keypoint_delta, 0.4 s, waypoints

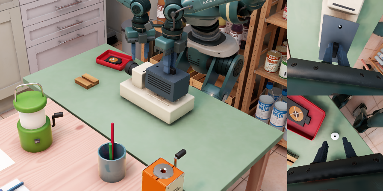R 5 786 1436, 0 100 0, 96 0 27, 40. L 103 682 1164, -1 100 0, 69 1 72, 14. Base. Camera 854, 1 56 83, 100 -3 0

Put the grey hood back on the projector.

R500505500500501499499501501 L500506500496500495504500503 B500500500
